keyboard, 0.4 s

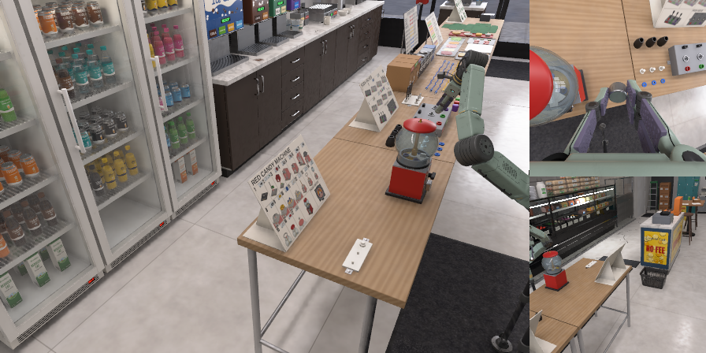R 723 645 1552, -16 89 42, 64 -23 73, 28. Base. Camera 998, -2 53 85, 100 3 0

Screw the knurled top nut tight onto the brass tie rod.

> a16 r30 s4 i4 q25 l13 x11
